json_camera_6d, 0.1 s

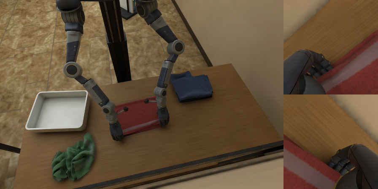R -151 275 1068, 2 50 86, 33 81 -48, 47, tips 15 15 125, 21 78 126, 4 78 126, -12 78 122, -28 81 109. L 134 187 1115, 1 50 86, -20 -84 50, 55, tips 15 -12 124, 21 -81 125, 4 -82 125, -12 -82 121, -27 -84 109. Base. Camera 1079, -1 -50 -86
{"right": {"position": [-0.151, 0.275, 1.068], "rotation": [0.942, -0.296, 0.156, 0.334, 0.811, -0.480], "gripper": 0.047, "thumb": [0.015, 0.015, 0.125], "index": [0.021, 0.078, 0.126], "middle": [0.004, 0.078, 0.126], "ring": [-0.012, 0.078, 0.122], "little": [-0.028, 0.081, 0.109]}, "left": {"position": [0.134, 0.187, 1.115], "rotation": [-0.980, 0.178, -0.091, -0.199, -0.845, 0.496], "gripper": 0.055, "thumb": [0.015, -0.012, 0.124], "index": [0.021, -0.081, 0.125], "middle": [0.004, -0.082, 0.125], "ring": [-0.012, -0.082, 0.121], "little": [-0.027, -0.084, 0.109]}, "base": [0.000, 0.000, 0.000]}

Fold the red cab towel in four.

{"right": {"position": [-0.151, 0.277, 1.067], "rotation": [0.942, -0.296, 0.157, 0.335, 0.810, -0.481], "gripper": 0.046, "thumb": [0.016, 0.017, 0.125], "index": [0.021, 0.078, 0.126], "middle": [0.004, 0.078, 0.126], "ring": [-0.012, 0.078, 0.122], "little": [-0.028, 0.081, 0.109]}, "left": {"position": [0.135, 0.190, 1.113], "rotation": [-0.980, 0.178, -0.091, -0.200, -0.844, 0.497], "gripper": 0.052, "thumb": [0.015, -0.014, 0.124], "index": [0.021, -0.081, 0.125], "middle": [0.004, -0.081, 0.125], "ring": [-0.013, -0.082, 0.121], "little": [-0.028, -0.084, 0.110]}, "base": [0.000, 0.000, 0.000]}
